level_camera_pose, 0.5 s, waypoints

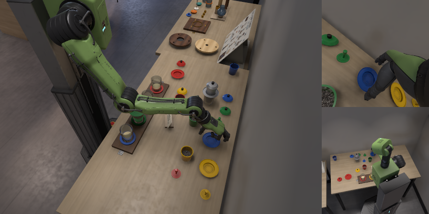R 242 847 527, 2 100 -1, 96 -2 -28, 96, tips 15 -11 123, 24 104 125, 7 104 125, -10 40 66. Base. Camera 900, 0 77 64, 100 0 0
R561712382502600499596498472096t500500500i500500500m500500500r500500500 B500500500

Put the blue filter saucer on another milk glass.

R560718382502600500596498474096t500504501i500498501m500498500 B500500499
